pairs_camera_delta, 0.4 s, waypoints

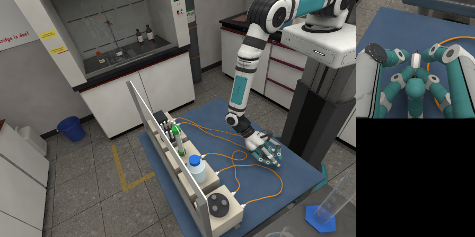R 418 186 800, 64 76 -11, -64 60 48, 23, tips 0 -28 146, 27 -9 147, 3 8 147, 12 -17 93, -9 -3 147. Base. Camera 775, -18 -73 -66

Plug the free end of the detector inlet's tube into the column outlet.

position x=+1 y=+0 z=+8 rotation rx=+0.0 ry=+0.3 rz=+0.2 grip=-3 thumb thumb_x=+0 thumb_y=+0 thumb_z=+0 index index_x=+0 index_y=+0 index_z=+0 middle middle_x=-4 middle_y=-3 middle_z=-3 ring ring_x=+0 ring_y=+0 ring_z=+0 little little_x=+6 little_y=+3 little_z=-4 | base forward=+0 left=+0 turn_left=+0.0
